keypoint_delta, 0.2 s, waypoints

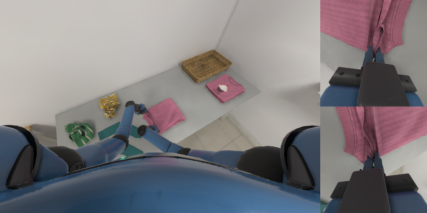R -22 897 268, 42 88 23, 76 -48 44, 8. L -134 896 463, 41 88 24, -76 48 -44, 10. Base. Head 0 60. Camera 1736, 0 87 50, 100 0 0

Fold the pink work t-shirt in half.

R499493499477512487505500503 L500494499477512487504500503
